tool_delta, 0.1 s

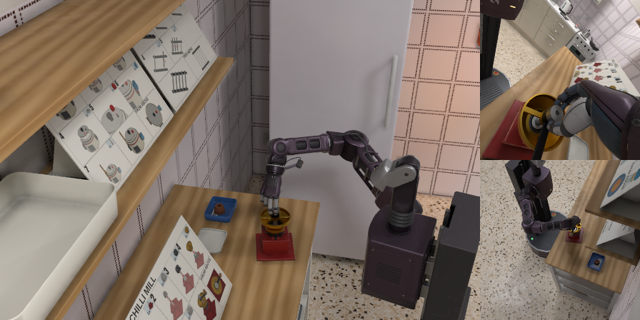R 87 1110 1456, 0 100 0, -26 0 -96, 28, tips 13 19 105, 20 59 105, 5 60 105, -8 34 55, -18 33 50. Base. Camera 1281, -1 53 85, 100 3 0

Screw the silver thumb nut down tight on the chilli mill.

R501499500500500500481t500505500i500497500m500494500r500500499l501500499 B500500500
